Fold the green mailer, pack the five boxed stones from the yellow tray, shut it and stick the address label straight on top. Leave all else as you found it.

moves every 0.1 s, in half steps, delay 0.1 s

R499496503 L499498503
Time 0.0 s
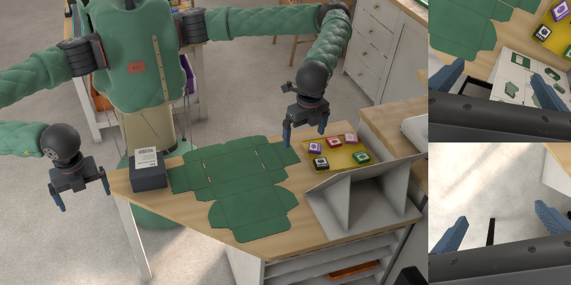C544 R405712416500600500591500542110e290676463 L558707464500600500591500542110e598670583

hold
R501498502
hold
Re510496493 Le498500489
Re507492493 Le498496489
Re507492493 Le498494489
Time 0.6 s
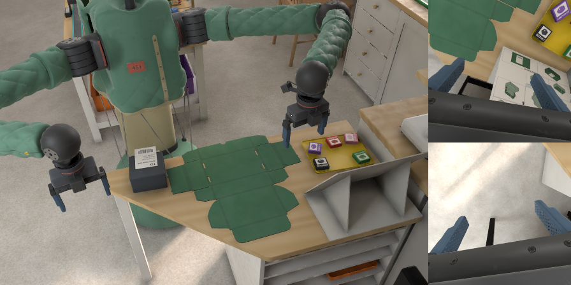C544 R406713416500600500591500542110e290676463 L558707464500600500591500542110e598669583

Re507492493 Le498496489
Re507492493 L501500502e500496488
Re507488493 Le500492488
Re507486493 Le498490489
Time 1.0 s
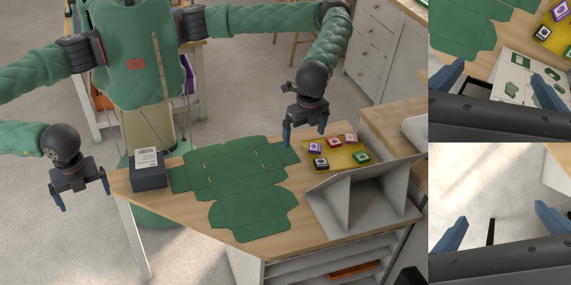C544 R406712416500600500591500542110e289673463 L558707464500600500591500542110e599667583

Re507486493 Le498490489
Re507484493 Le498488489
R499496503e507480493 Le500484488
Re507482493 Le500486488
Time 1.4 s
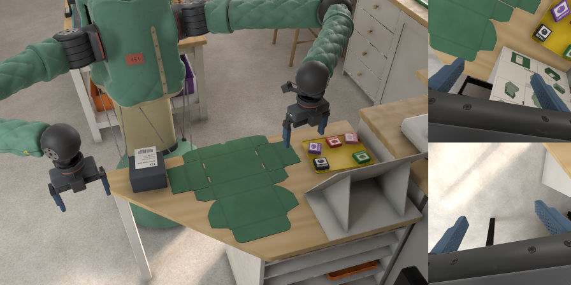C544 R406712416500600500591500542110e289670463 L558707464500600500591500542110e599664583

Re509478492 Le500482488
Re509478492 Le499482491
Re509476492 Le498482489
Re509478492 Le500484488
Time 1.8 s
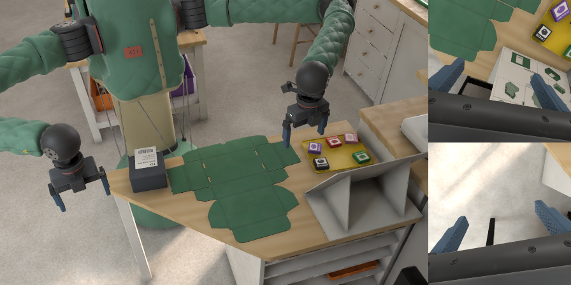C544 R406712416500600500591500542110e288665463 L558707464500600500591500542110e600659583

Re509474492 L499498503e500480488
Re509472492 Le500476488
Re511472491 Le498476487
Re511472491 Le498478487
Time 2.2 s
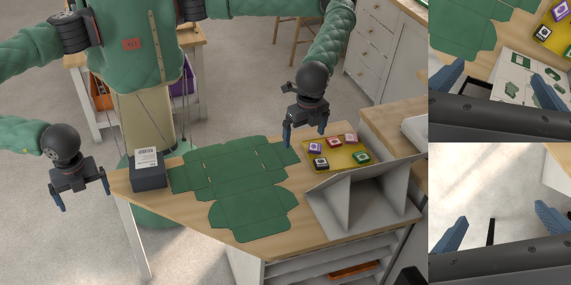C544 R406712416500600500591500542110e288659463 L558708464500600500591500542110e600654584

Re512472492 Le498478487
Re513472491 Le498476487
Re513470491 Le498476487
Re513470491 Le497478485
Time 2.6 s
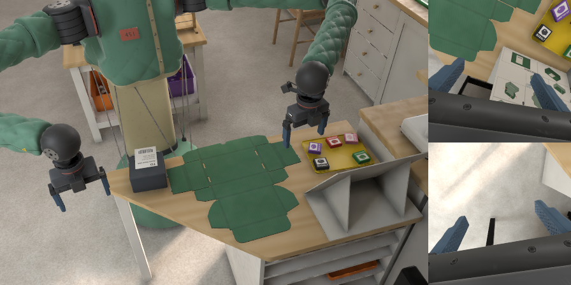C544 R405713416500600500591500542110e288652463 L558708464500600500591500542110e601648583

Re513472491 Le497476485
Re515472490 Le497476485
Re515472490 Le497476485
Re515472490 Le497476485
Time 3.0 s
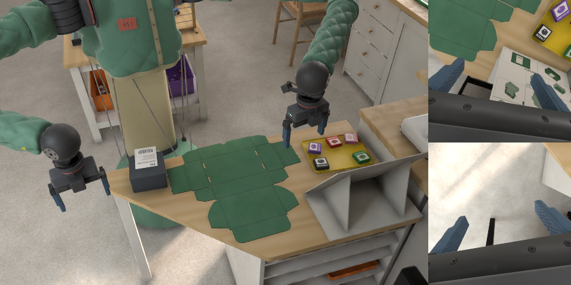C544 R406712416500600500591500542110e288646463 L558708464500600500591500542110e601642583

Re515472490 Le497478485
Re517470489 Le496478483
Re517472489 Le496476483
Re517472489 Le496476483
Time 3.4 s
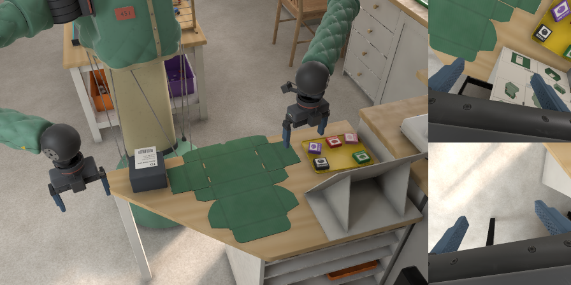C544 R406713416500600500591500542110e289639462 L558708464500600500591500542110e601636583

Re518474491 Le496480483
Re518474491 Le494482483
Re518472491 Le492480481
Re518474488 Le492476484
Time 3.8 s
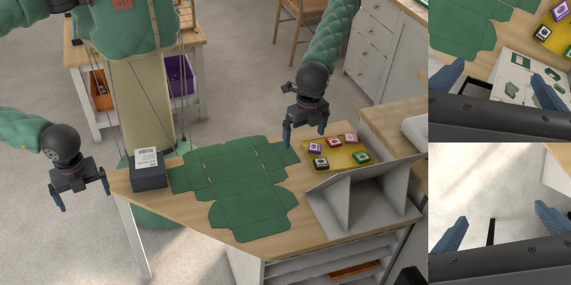C544 R405713416500600500591500542110e289632462 L558708464500600500591500542110e601630582

Re520476490 Le494478483
Re520478490 Le494482483
Re520480490 Le494486483
Re520484490 L499496503e494486483
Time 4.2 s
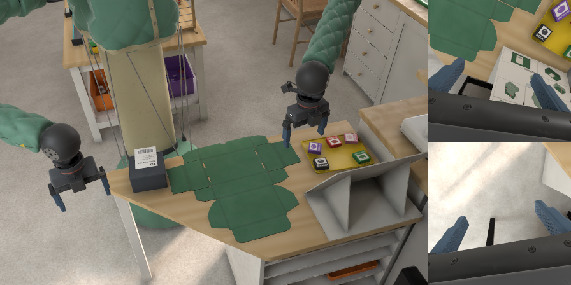C544 R406713416500600500591500542110e291626461 L558708464500600500591500542110e600625581

Re520484490 Le494486483
Re518484491 Le494488483
Re518486491 Le494490483
Re518488491 Le492492484
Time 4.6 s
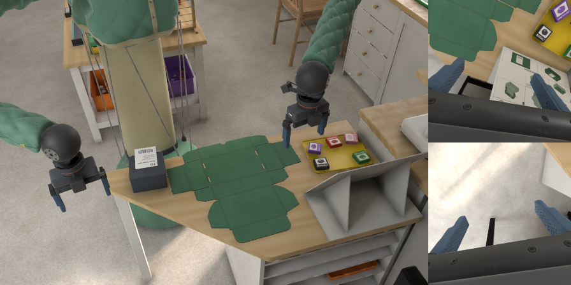C544 R406713416500600500591500542110e292622460 L558708464500600500591500542110e600621580

R499496503
Re518490491 L501494502e492492481
Re518492491 Le494494483
Re518492491 Le494492483
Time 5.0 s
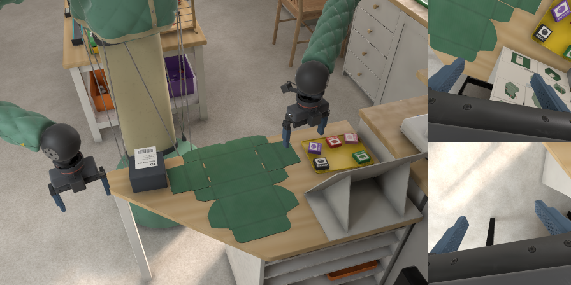C544 R405713416500600500591500542110e292619460 L558708464500600500591500542110e599618579

Re516496492 Le493500485
hold
R502494503
hold
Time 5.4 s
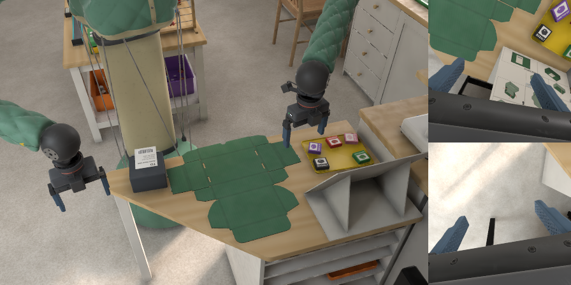C544 R405712416500600500591500542110e293617460 L558707464500600500591500542110e599616579

hold
hold
R509502521500500500460 L497502514500500500460
R521508539500502500460 L494508528500502500460
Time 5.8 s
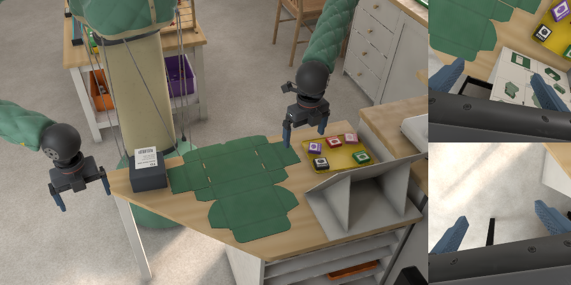C544 R406712416500600500591500542110e293617460 L558707464500600500591500542110e599616579

R534516559498502501460 L492518543500502500460
R542518573498502501460e537514480 L490522554499502498460e506508520
R550526592499504503460e547518477 L486532571499504498460e509510528
R557530602501506502460e553526475 L484538582500504500460e510514537
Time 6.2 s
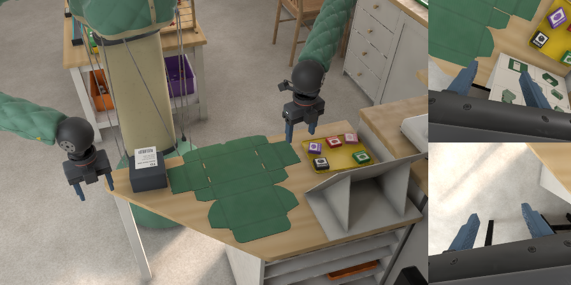C544 R412716427499600500591501541062e296619458 L557711471501600500591499541062e601617585

R560534607500504500460e560536475 L481544589502504499460
R561532608498504501500e565538475 L481546591502506499500
R559532609498504501500e572540475 L481544591
R560532607500504500500e573542476 L481542589500504500500
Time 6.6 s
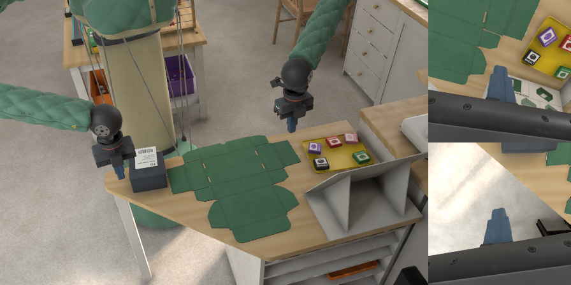C544 R424723448498600499593502538000e306625454 L553720489502600500593498538000e604620595

R561534608501504502500e583548477 L479544592501506497500
R559534609501504502500e587550479 L481544591
R559534609498504501500e592552483 L478544591502504499500
R558534608498504501500e592556488 L480546587502506499500
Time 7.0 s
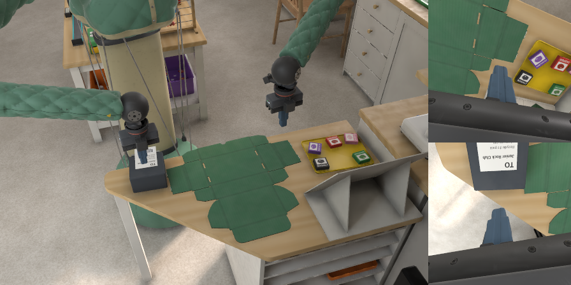C544 R437730470497600499594503535000e321633450 L549730507503600500594497535000e606623607

R559534605500506500500e595558493 L482546579501506497500
R556538604500506500500e596560497 L482552571502506499500
R547542591500504500500 L484552556
R541552578500504500500 L487558546502504499500
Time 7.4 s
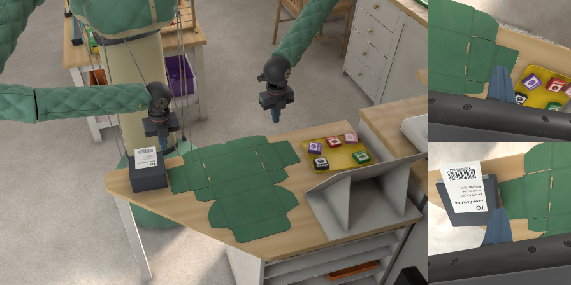C544 R449738492496600498595504531000e340645448 L546740524504600501595496531000e606626616

R531564559501504502500 L490558533
R520572542e550554518 L493558522499502498500
R510560522500502500500e530538514 L495546510499502498500
R503542508e515524509 L498528504
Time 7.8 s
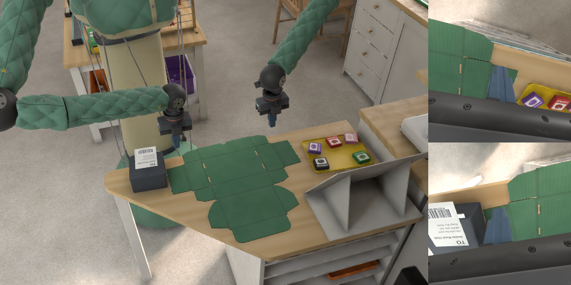C544 R457751505495600499596506529000e353658451 L544753531505600501596495529000e605632617

R497522502 L498512501
hold
hold
R498496501
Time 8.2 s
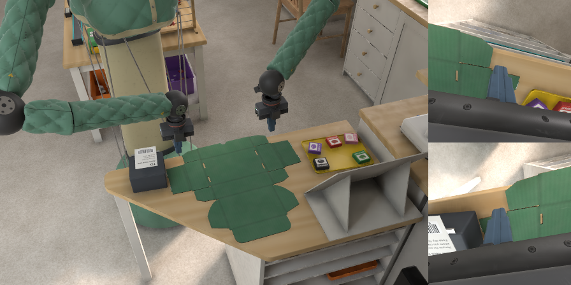C544 R457758506495600499596505528000e354661452 L544758532505600501596495528000e605634616

hold
hold
R498496501 L496494501
hold
R497496502
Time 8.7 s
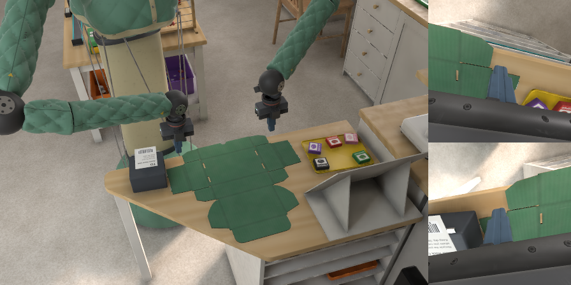C544 R457757506495600499596505528000e354661452 L544757531505600501596495528000e605634616

R496496501 L498496501
hold
hold
R498514501 L498512501
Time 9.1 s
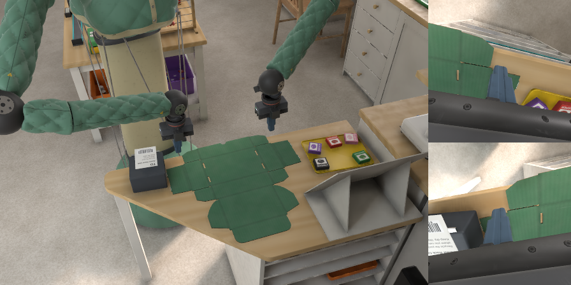C544 R457757506495600499596505528000e354661452 L544757531505600501596495528000e605634616

R497530502 L499528503
R495544503 L498544504e491522472
R497548502 L497548502
R497540502 L498540501
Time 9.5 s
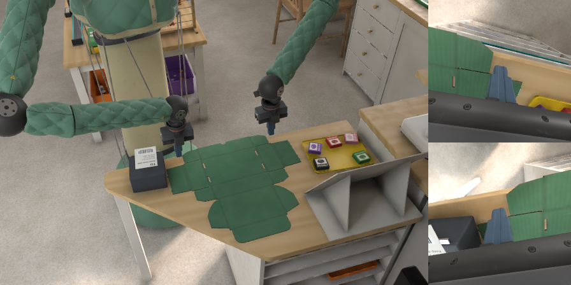C544 R457763506495600499596505528000e354664454 L544763532505600501596495528000e604636614

R498526501 L497526502
R502512503e516506502 L494510502
R505502504 L491500501
R507498503 L490498499
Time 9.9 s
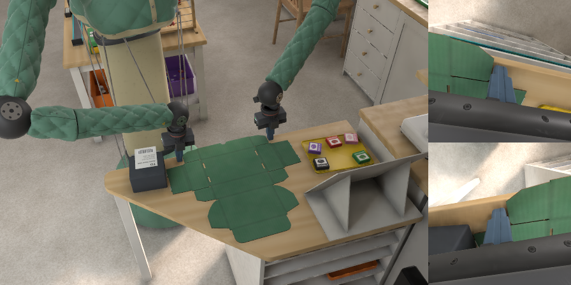C544 R457769506495600499596505528000e355667455 L543769532505600501596495528000e603639612

R505498504 L490498499
R501498509 L492496505
R498498516 L492496513
R495496522 L487496520
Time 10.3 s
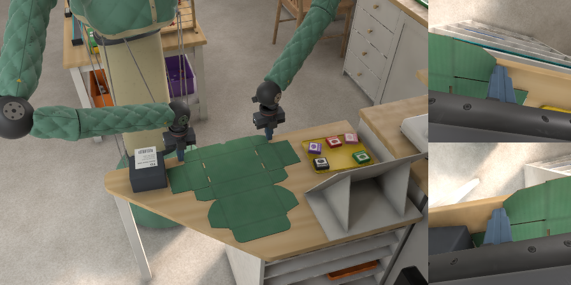C544 R458769507495600499596506528000e357667455 L542769532505600501596495529000e603640611

R494496528 L486496526
R492498532 L485496529
R491498534 L485498529e499498503
R490496533 L484498527
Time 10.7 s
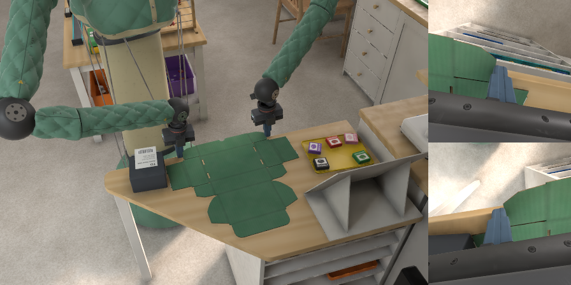C544 R456769512495600498596506528000e357669456 L541769537506600501596494529000e603640614

R492498532 L486496526
R494498528e508508502 L486496523
R495498522e510504501 L488496518
R497496514 L489496509
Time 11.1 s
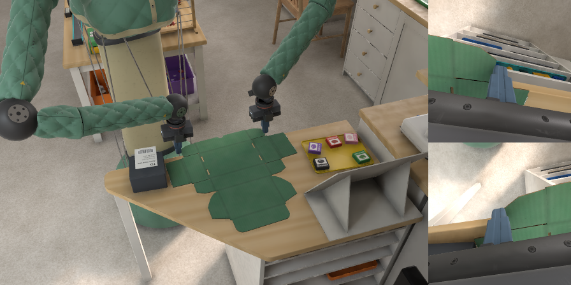C544 R455769517495600498596506528000e357671457 L540769543506600501596494529000e604639617

R498494508 L492492503
R499488506 L493488500
R499484506 L492484498
R501478504 L490478499
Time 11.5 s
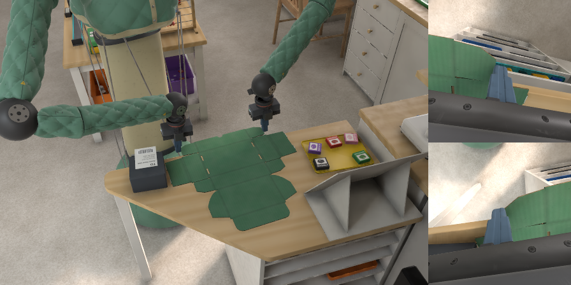C544 R455768518495600498596506528000e357671457 L539768543506600501596494529000e604639618

R503472505 L489472498
R509466506 L483464496
R514462507501500497500 L480462494499502503500
R521460510501500494500e516486492 L471460492499500506500
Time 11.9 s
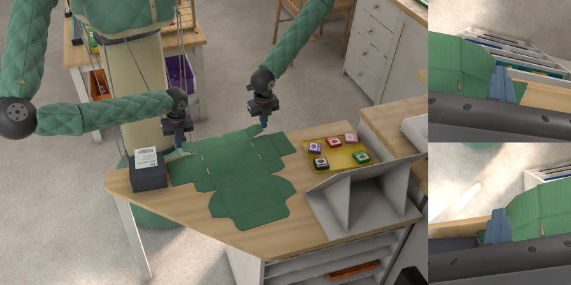C544 R456764519495600498596506528000e358669456 L538764543506600501596494529000e604637620

R528462510503500493500e522488493 L465464490498500508500
R536466512503500493500e524494496 L459468488497500509500e501494483
R542472513502500492500e526500500 L454474487497500509500
R544482512503502486500e518504502 L451482487496500512500
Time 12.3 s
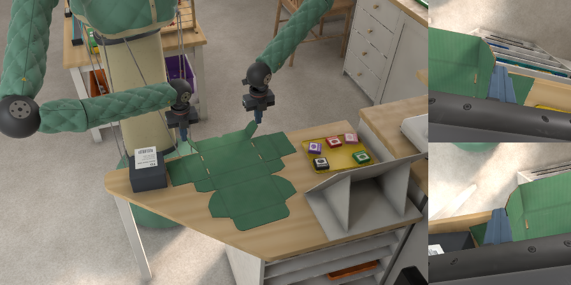C544 R463756521499600500596501529000e361667455 L531756541501600500596499528000e605635619

R545490514505502482500 L448490486495500518500
R545498514505500482500 L448500486493500519500
R544506517504500481500 L451508487495500518500
R540516514504500481500 L455518489495502518500
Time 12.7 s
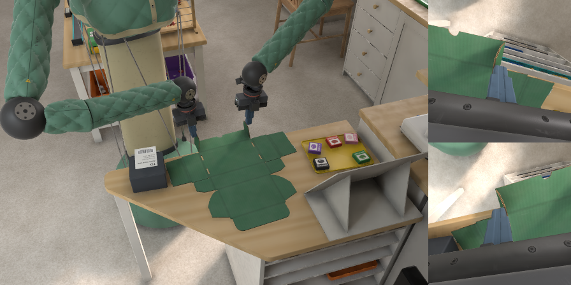C544 R472755524510599503595490528000e364669456 L522754538490599496595511528000e604636617

R536524512506500480500 L457526490496502519500
R530530509505500482500e495524515 L466532491495500518500
R523532509505500482500e493524514 L472536494495498518500
R514532507504500483500e487522513 L481532496495500515500
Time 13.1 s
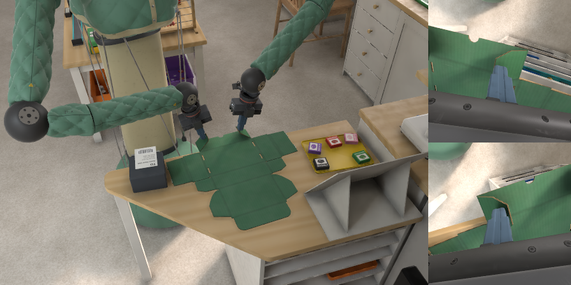C544 R480760526523597507593476527000e363675459 L514760536477597493593524527000e603641615

R508530505503500486500 L486530497496500512500
R504522502502500489500 L490522499495500510500
R501516502502500492500 L496514501497500507500
R496494501502500499500 L499494503500500500500
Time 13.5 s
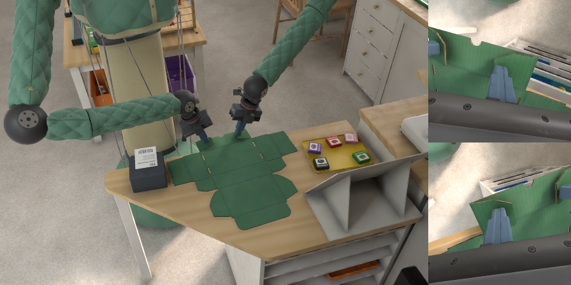C544 R482766527531595509591468527000e360679462 L512766535468594490591533526000e602644615

R489470498499500506500 L504470502503500493500e505484492
R483438492496500512500 L516438502504500488500e510466501
R476418485495500515500 L526416500504500483500e512456507
R470414469495500518500 L539414491504500483500e513452508
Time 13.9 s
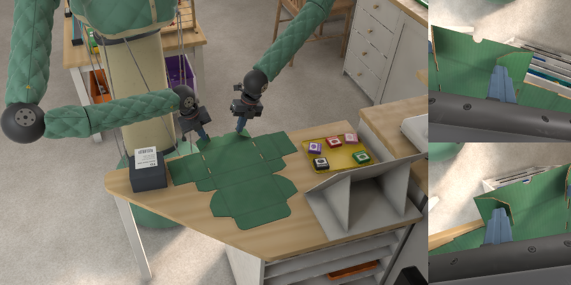C544 R480759526527596508592472527000e360677460 L514758535473596492592528527000e603641616

R466428451495500518500 L550430475505500485500e508460495
R468464421495500515500 L565466450506500484500e503476472
R469498394495500515500 L578498425506500484500e498490449
R468518378496500517500 L586516413506500484500e494498435
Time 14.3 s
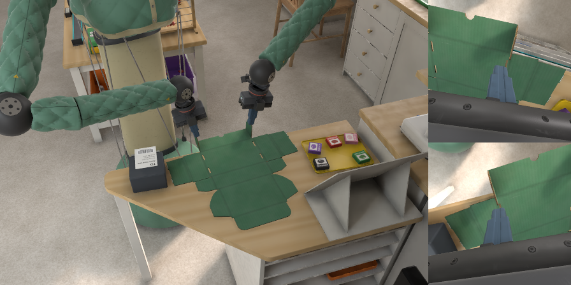C544 R473748513516599504595484528000e358664454 L526748528485599495595516528000e605632617

R471520378496500517500 L588520412504500483500e491500432
R473522384495500518500 L584524419504500481500e489506431
R475530395493500519500 L575530425504500481500e483512423
R480542415495500515500 L560542437505500485500
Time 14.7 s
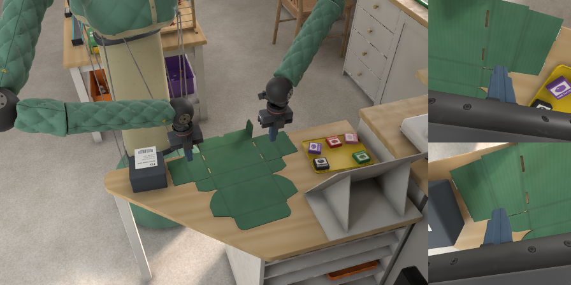C544 R468753487503600501596497528000e353656450 L545753510496600499596504528000e604632604

R487554437495500510500 L543552453502500489500
R493548459497500507500 L524548470501500490500
R497536478498500504500 L511536483500500493500
R497518492 L503518493
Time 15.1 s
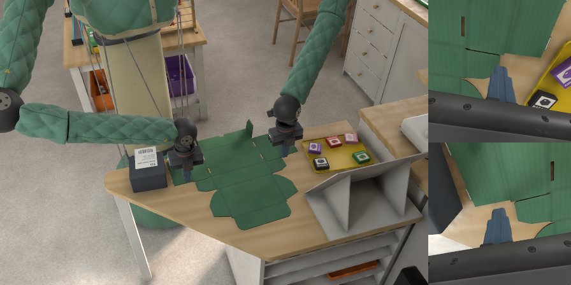C544 R466763475496600499596504528000e355656450 L553763501504600501596496528000e600636594

R497504499498500501500e516500499
hold
L497498502
hold
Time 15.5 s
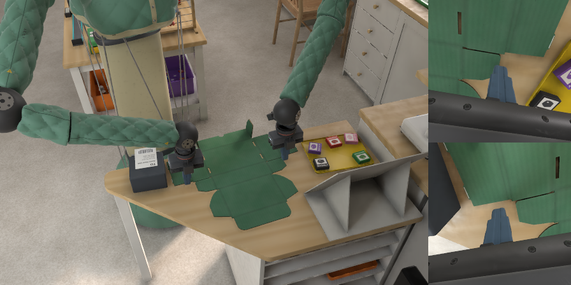C544 R466765475495600498596505528000e357656450 L553765500505600501596495528000e600638592

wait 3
R498498501
hold
hold
R511504495500496500500 L509506506500496500500
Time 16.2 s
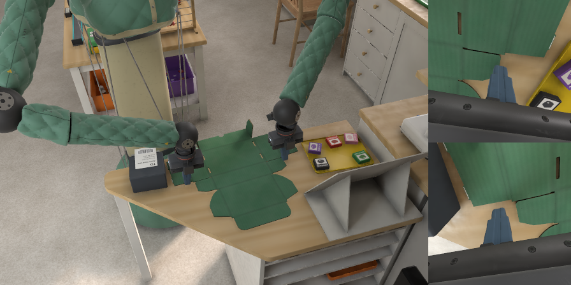C544 R466765475495600498596505528000e357657450 L553765500505600501596495528000e599638592

R522512490500494500500 L515514509500492500500
R522518490500494500500 L515518509
R513520494 L508518505
R506512498 L498510501
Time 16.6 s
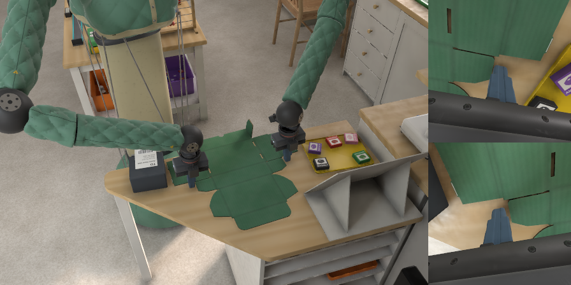C544 R470768473495600498595505531000e361658451 L556769501504600501595496532000e600639593

R506502501 L490500499
R507498503 L489498498e493504478
R505498504 L489498498
R502496503 L492496498
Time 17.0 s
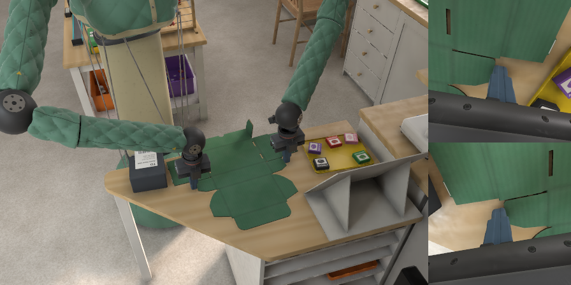C544 R472769473495600498595505531000e362659451 L555769501505600501595495532000e599640592

R501492502 L493494500
R501488502 L493488500500500500500
R502482503 L493482500
R505476504 L492476498
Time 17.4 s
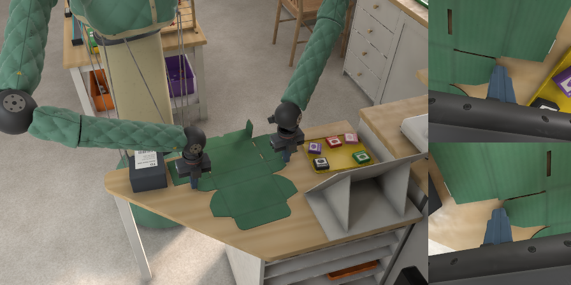C544 R472768473494600498595506531000e363659451 L555769501505600502595495532000e599639592

R507470503 L490472499
R510464505e513486494 L485464495
R516462506501500497500e513486494 L480462494498500504500
R523462509501500494500e515492497 L473460491
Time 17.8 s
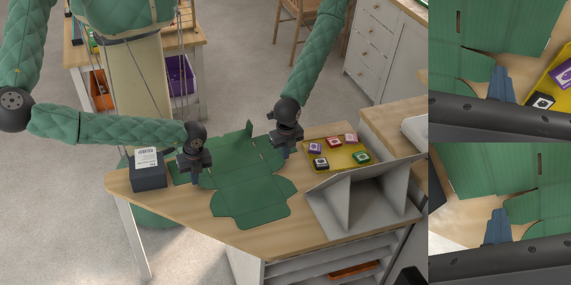C544 R473763473494600498595506532000e363656450 L554763501505600502595495532000e600637593

R529462512502500492500e516494499 L466462491497500507500
R538466514503500491500e523496499 L458466487498500508500
R541474516503500491500 L455474486497500509500
R544484517504500488500 L451482487496500512500
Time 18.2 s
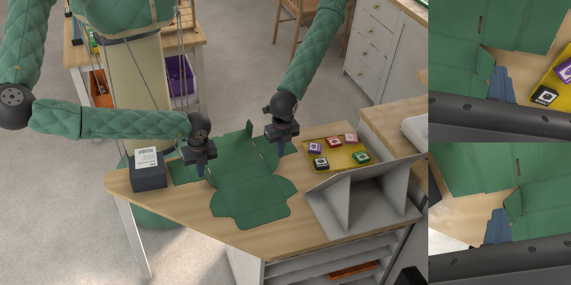C544 R479756476499600500595501532000e365654449 L547756499501600500595499532000e600635593

R547492517505500482500 L450490485494500516500
R547502517506500480500 L450498485493500519500e492514484
R544510517504500481500 L451506484493500519500
R541518516505500482500 L454514484493500519500
